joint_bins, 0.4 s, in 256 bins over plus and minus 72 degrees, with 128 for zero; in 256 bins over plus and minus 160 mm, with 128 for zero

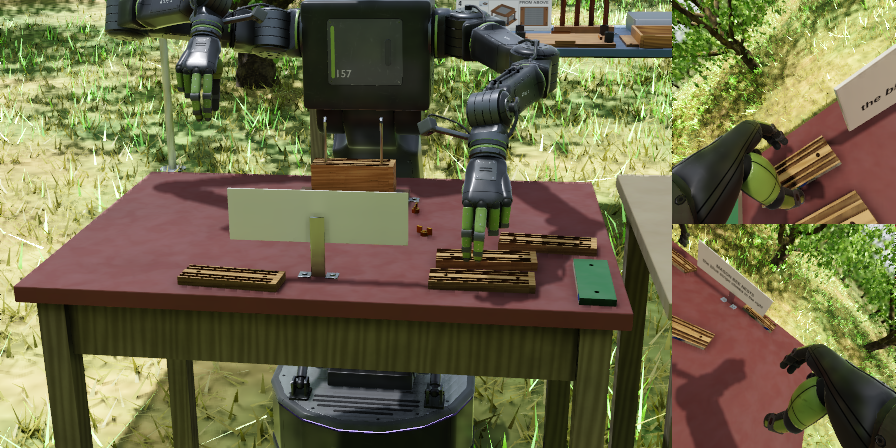R joints 114 72 -94 130 76 -80 59, 418 -262 218, 0 0 -100, 100 0 0, 69, tips 15 5 125, 24 89 126, 6 89 126, -10 40 66, -21 39 60. L joints 85 28 -88 48 74 -52 25, 714 253 69, -2 -3 -100, -100 0 2, 69, tips 15 -4 125, 24 -88 125, 6 -89 125, -10 -40 66, -21 -39 59. Torso joints 353. Base. Camera 2212 276 616, -93 -15 -32, -16 99 -2

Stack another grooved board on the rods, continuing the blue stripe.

128 128 128 128 128 128 128 185 128 128 128 128 128 128 128 128 128 128 128 128 128 128 128 126 123 129 119 129 131 123 185 128 128 128 128 128 128 128 128 128 128 128 128 128 128 128 128 128 128 128
